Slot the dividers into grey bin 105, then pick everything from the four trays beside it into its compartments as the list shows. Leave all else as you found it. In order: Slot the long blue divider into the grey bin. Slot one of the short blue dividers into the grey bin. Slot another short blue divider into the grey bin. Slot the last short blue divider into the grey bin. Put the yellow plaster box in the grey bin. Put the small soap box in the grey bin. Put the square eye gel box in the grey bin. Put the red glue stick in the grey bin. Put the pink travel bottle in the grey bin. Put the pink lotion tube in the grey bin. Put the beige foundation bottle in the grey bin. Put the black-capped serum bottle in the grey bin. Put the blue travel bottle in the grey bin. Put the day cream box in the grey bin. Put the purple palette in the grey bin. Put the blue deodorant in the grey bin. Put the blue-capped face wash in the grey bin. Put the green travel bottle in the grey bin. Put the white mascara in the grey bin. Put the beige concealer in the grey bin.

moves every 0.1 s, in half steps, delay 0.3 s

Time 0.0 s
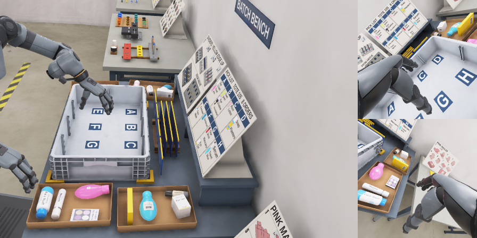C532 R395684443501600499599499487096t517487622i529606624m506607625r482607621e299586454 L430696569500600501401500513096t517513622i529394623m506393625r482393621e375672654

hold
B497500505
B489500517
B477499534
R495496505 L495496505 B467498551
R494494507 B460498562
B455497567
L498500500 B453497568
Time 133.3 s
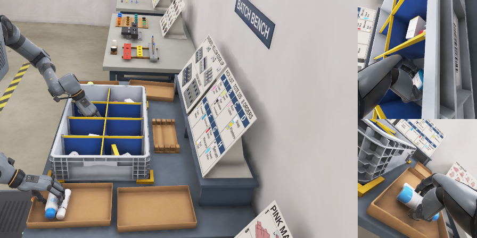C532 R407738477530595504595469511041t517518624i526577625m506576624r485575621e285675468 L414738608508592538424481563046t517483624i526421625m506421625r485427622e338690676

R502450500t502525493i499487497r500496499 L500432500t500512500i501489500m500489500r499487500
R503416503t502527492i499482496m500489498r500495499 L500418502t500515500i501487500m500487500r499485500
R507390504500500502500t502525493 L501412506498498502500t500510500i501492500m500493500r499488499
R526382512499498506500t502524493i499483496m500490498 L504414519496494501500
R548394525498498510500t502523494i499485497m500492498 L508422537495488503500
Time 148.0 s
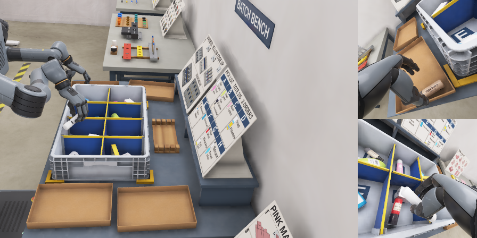C532 R411708571498600497591500458021t517529623i525566625m506566624r486564621e393649493 L382731689491600497405490470072t517497624i528409625m506409625r483409621e274684674

R493556492532498484500e463528453 L493516492t500491500i499510500m500505500r500505500
R495576497518500492500e479532483 L488532487500498500500t500498500i500505500m500506500r500505500
R498576500 L492538490t500498500i500504500r500504500
R500562500 L499534496t500499500i500503500m500502500
R500544500 L512520503t501493499i500506499m500502499
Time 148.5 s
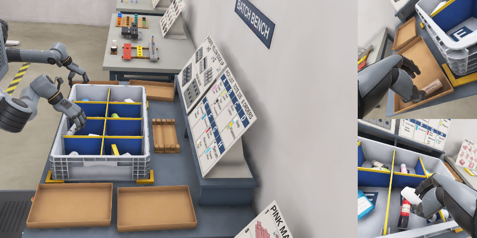C532 R410718570511597524591500459021t517529623i525566625m506566624r486564621e385653481 L381733687491600497405491470044t517483624i526423625m506422625r485422621e273684673

R500530500 L521506507t500499500i500500499m500500499
R500514500 L525500509i500498500
R500504500 L523496509
L511482505
L498468502
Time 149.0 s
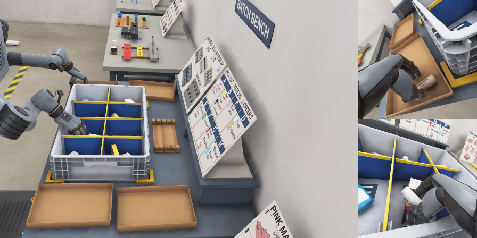C532 R410732570512596525591500459021t517529623i525566625m506566624r486564621e383661482 L384738688491600497405490469038t517480623i526426624m506426624r485425621e276687672

L486462499
L478466497
L485480501
L494494501
L500500500
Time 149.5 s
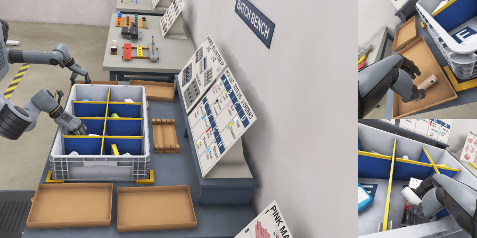C532 R410732570511596525591500459021t517529623i525566625m506566624r486564621e383661482 L384732688491600497405491469039t517481624i526425625m506425624r485425621e276686674

hold
L500502500498500498500t500502500i500499500m500499500r500499500
L502506502488496489500
L503514505480492479500
L501532504482492480500
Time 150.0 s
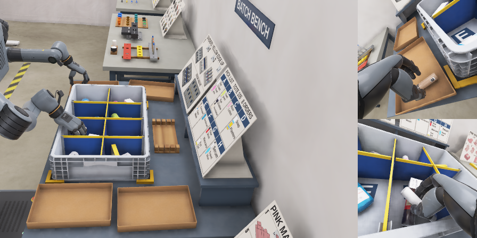C532 R410732570511596525591500459021t517529623i525566625m506566624r486564621e383661482 L382731688492600497405491470040t517481624i526425625m506425624r485425621e274685673

L500544502488494487500
L500542500493498494500
L502532500
L500516500
L500504498
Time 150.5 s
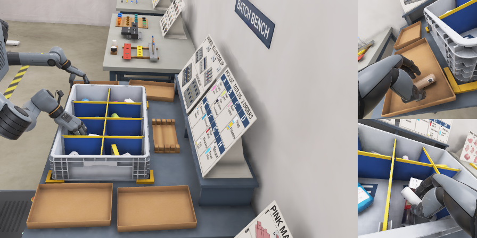C532 R410731570511596525591500459021t517529623i525566625m506566624r486564621e383661482 L383738688505599484406499465042t517483624i526424625m506424624r485424621e271688667

Lr500499500
L500502500
Rt501515496i499491498r500498499 Lt500497500i500503500m500502500r500503500
R500498500t500505499i500497499m500498499r500499500 Lt500491500i499509500m500508500r501509500
Rt500499500i500501500m500501500r500501500 Lt500488500i499512500m500511500r501512500
R500496500t500499500m500502500 Lt500489500i499511500m500511500r501512500
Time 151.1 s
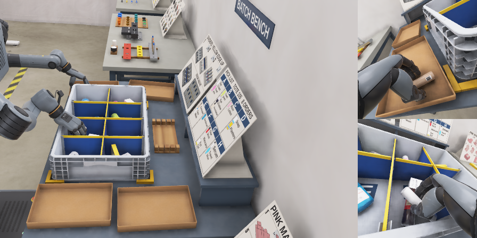C532 R410732570512596525591500459021t517529623i525566625m506566624r486564621e383661482 L383741688505599484406499466042t517483624i526424625m506424624r485424621e271689666

R500492500t500499500i500502500m500502500r500502500 Lt500497500m500504500r500506500
R500474500t500498500i500503500m500502500r500503500 Lt500501499i500502499m500499500r500501500
R502450500498500500500t500494500i501506500m500505500r499507500e509472498 L498498500t501490497i500506498m500501499r500502499
R510422502487498505500t500494500m500506500r499508500e523452509 L498484500t502479493i499511496m500505498r500503499
R520402500475494511500t500495500i500504500e529440517 L500462500t503471490i499516494m500508497r500504499
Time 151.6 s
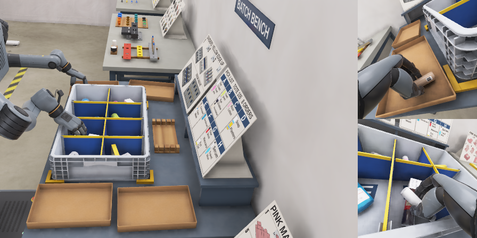C532 R410730570512596525591500459025t517526623i525568625m506568624r486566621e383660481 L383741689505599484406499466021t517474624i525437625m506436624r486436621e271689666

R541410480471488512500e518432502 L502434500t503473490
R564428452472484508500r500501500e500430482 L504412501
R573450426479482504500e474436451 L510398494500498500500t503475491r500504499
R573468407488482499500e453444434 L521396486500496500500t503476492i499515495m500506498
R565478398493482494500e435450424 L544410477500492500500t503477492
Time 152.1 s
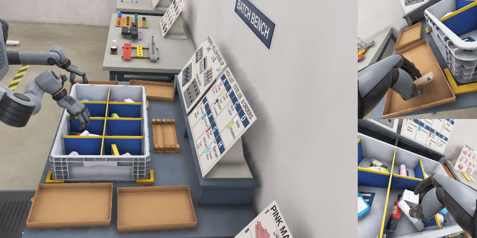C532 R417709567504599509593499464038t517519623i526574625m506574624r485574621e386644480 L383731689505598483406499465017t517471623i525437625m506436624r486437621e271686669

R560480392495482493500e424454428 L567432465500488500500t502478493i499514495m500505498
R552484391495482493500e418458435 L582464452500484500500t502480493
R547486387497482493500e414462444 L588486443500482500500t502480494i499513496
R542488384499482494500e414462455 L583498430500480500500t502481494r500503499
R538486381499482494500e416460463 L572498415500480500500i499512496
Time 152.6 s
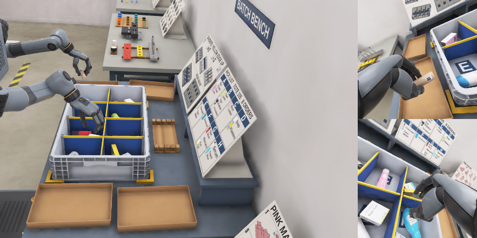C532 R433702543505600500598495479039t517519623i526574625m506574624r485574621e373633466 L392709684506598484408499460018t517471623i525437625m506436624r486437621e280686677

R536488381500484492500e424466473 L558500404500480500500m500504499
R534488382500484492500 L544500399500480498500
R535488385500482492500 L532502399500480498500
R534490391501484494500 L523504403500484500500
R528492410501488494500 L514512425498488500500
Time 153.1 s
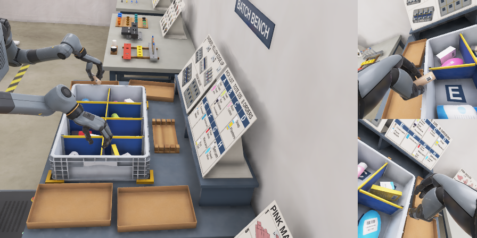C532 R444698512511599499599489496039t517519623i526574625m506574624r485574621e351623454 L413708664509599485417499444018t517471623i525437625m506436624r486437621e306693680

R520492437501490494500 L508520453498492500500
R509494469 L503516478
hold
hold
R500500500
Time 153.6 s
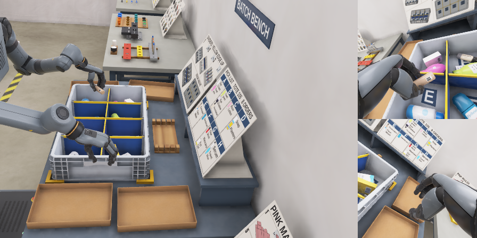C532 R452695485517598502598483510039t517519623i526574625m506574624r485574621e342619452 L419711642512598487426500432018t517471623i525437625m506436624r486437621e321699671

hold
L500504500e501494506
L500526500
L500554502502500500500
L498582502
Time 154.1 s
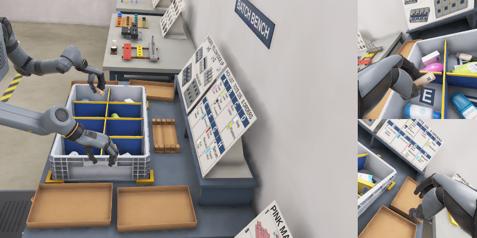C532 R452695485517598502598483510039t517519623i526574625m506574624r485574621e342619452 L419711642512598487426500432018t517471623i525437625m506436624r486437621e321699671

L500598500
L498596500e473504494
L498580500e480502496
L500556500t502482495m500505498e489502495
L500534500
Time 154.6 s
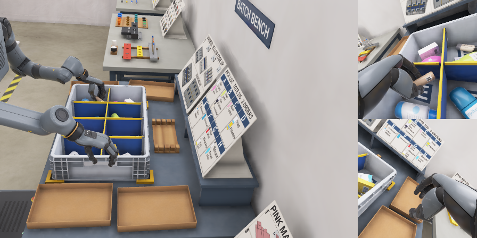C532 R452695485517598502598483510039t517519623i526574625m506574624r485574621e342619452 L419727642511599488426500432018t517471623i525437625m506436624r486437621e316700670

L498516500
hold
L500500500
hold
hold
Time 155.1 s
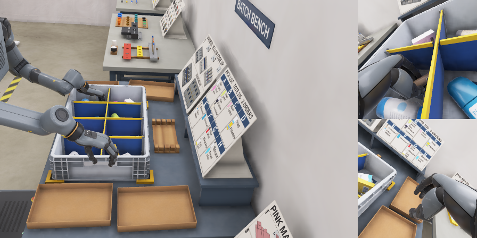C532 R452695485517598502598483510039t517519623i526574625m506574624r485574621e342619452 L418741642511599488426500433018t517472623i525437625m506437624r486437621e313701669

Li499511496
Lt501491497i500505498m500502499r500501500
L500498500t500499500i500500501m500500501r500501500
L500496500t500501500i500499500m500499500r500499500
Lt500501500i500499500m500498500r500498500
L500484500t500502500i500498500m500498500r500497500
L500462500t500502500i500497500m500497500r500497500
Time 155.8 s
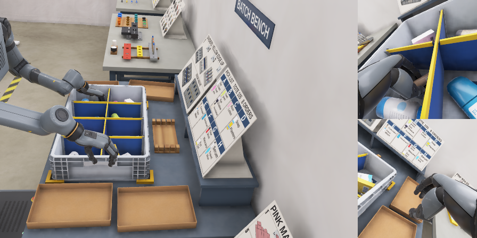C532 R452695485517598502598483510039t517519623i526574625m506574624r485574621e342619452 L418741642511599488426500433021t517473624i525436625m506436625r486437621e313701669

L500432500t500506500i501492500m500493500r499492500
L500402500t500505500e526492512
L499384512500502502500e533486519
L498380530502508502500t500501500m500498500e529480527
L494394556503516503500
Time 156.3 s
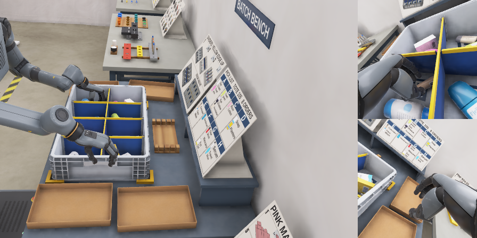C532 R452695485517598502598483510039t517519623i526574625m506574624r485574621e342619452 L418730642512599487426500432031t517478624i526430625m506430624r485430621e316700671

L491416586505524505500
L490434604505528505500
L490446610507530504500
L490456600507526504500
L491468578505520503500
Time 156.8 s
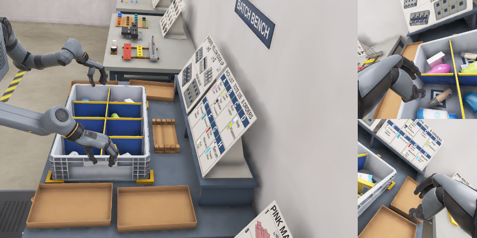C532 R452695485517598502598483510039t517519623i526574625m506574624r485574621e342619452 L418704653508599488419500441036t517480624i526427625m506427624r485427621e318694678

L496480548504512501500
L500492520
hold
L500500500500500500500
hold
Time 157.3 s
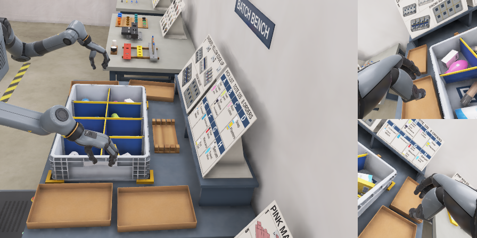C532 R452695485517598502598483510039t517519623i526574625m506574624r485574621e342619452 L415694676503600491409499459036t517480624i526427625m506427624r485427621e312687686

hold
hold
hold
hold
hold
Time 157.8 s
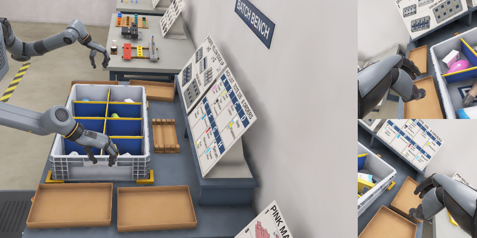C532 R452695485517598502598483510039t517519623i526574625m506574624r485574621e342619452 L415694677503600492409500459036t517480624i526427625m506427624r485427621e312687686

hold
hold
hold
hold
hold
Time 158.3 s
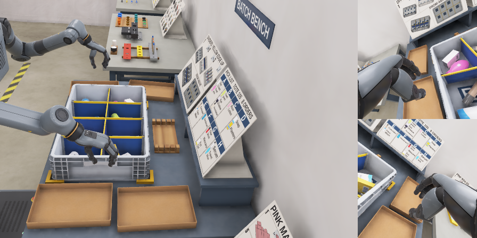C532 R452695485517598502598483510039t517519623i526574625m506574624r485574621e342619452 L415694677503600492409500459036t517480624i526427625m506427624r485427621e312687686

done
